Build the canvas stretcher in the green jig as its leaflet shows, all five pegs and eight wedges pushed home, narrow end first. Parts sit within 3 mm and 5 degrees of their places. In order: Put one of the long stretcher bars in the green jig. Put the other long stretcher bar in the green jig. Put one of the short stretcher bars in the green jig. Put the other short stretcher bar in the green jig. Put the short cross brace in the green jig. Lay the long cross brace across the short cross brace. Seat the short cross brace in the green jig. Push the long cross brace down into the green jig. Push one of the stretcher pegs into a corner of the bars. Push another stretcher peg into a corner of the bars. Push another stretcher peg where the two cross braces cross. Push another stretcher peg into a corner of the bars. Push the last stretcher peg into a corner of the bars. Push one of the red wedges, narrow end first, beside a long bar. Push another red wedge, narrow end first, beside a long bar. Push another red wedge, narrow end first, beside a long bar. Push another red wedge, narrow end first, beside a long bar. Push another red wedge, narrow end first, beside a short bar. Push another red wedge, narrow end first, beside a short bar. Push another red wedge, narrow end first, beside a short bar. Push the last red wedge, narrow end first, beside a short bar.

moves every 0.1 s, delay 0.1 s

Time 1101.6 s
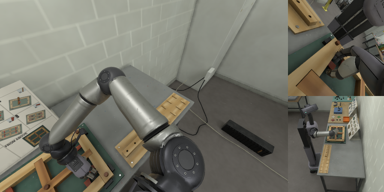C548 R442641274502600502577499436032t513517605i520563605m505561605r491534552e474559320 E444548

R500491498
R500480498i501502500
R500468498i501500500e508486502
R499457498i500498500e511481502
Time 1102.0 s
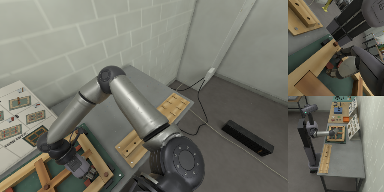C548 R442636274502600502577499436033t513518605i521566605m505561605r491534555e475556320 E444548

R500450499i499496500e513477501
R500446499e514475500
R500444499e514475499
R500449499i500499500e513478498
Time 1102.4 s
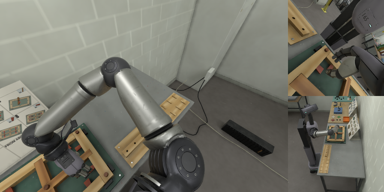C548 R442622274502600502577500436031t513518605i520562605m505561605r491534556e478551321 E444548

R500457499e510483498
R500469498
R500482499
hold
